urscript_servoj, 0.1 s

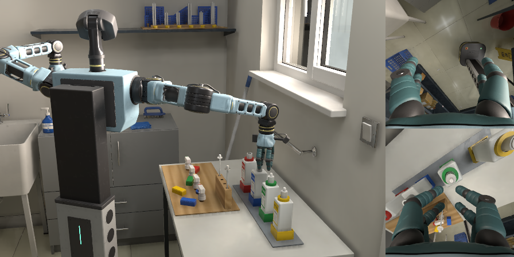R joints 84 128 -100 89 -87 76 -38, 128 -682 237, -1 -1 -100, -100 3 1, 21, tips 19 -19 131, 19 18 131, -19 18 131, -19 -18 131. L joints 28 112 -14 118 115 -95 111, 341 409 436, 0 0 -100, 0 -100 0, 112, tips 19 66 131, 19 -66 131, -19 -66 131, -19 66 131. Torso joints 833. Base. Camera -1424 -888 840, 91 30 -28, 31 -95 0
servoj([1.4628, 2.2404, -1.7403, 1.5570, -1.5108, 1.3212, -0.6687]) # right
rq_move(207) # right
set_thumb([0.019, -0.019, 0.131]) # right
set_index([0.019, 0.018, 0.131]) # right
set_middle([-0.019, 0.018, 0.131]) # right
set_ring([-0.019, -0.018, 0.131]) # right
servoj([0.4937, 1.9534, -0.2380, 2.0540, 2.0013, -1.6564, 1.9327]) # left
rq_move(0) # left
set_thumb([0.019, 0.066, 0.131]) # left
set_index([0.019, -0.066, 0.131]) # left
set_middle([-0.019, -0.066, 0.131]) # left
set_ring([-0.019, 0.066, 0.131]) # left
set_torso([0.833])
set_base([0.000, 0.000, 0.0000])

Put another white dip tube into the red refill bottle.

servoj([1.4244, 2.2805, -1.6219, 1.7474, -1.5146, 1.4019, -0.5135]) # right
rq_move(206) # right
set_index([0.019, 0.019, 0.131]) # right
set_ring([-0.019, -0.019, 0.131]) # right
servoj([0.4919, 1.9528, -0.2350, 2.0519, 2.0021, -1.6581, 1.9323]) # left
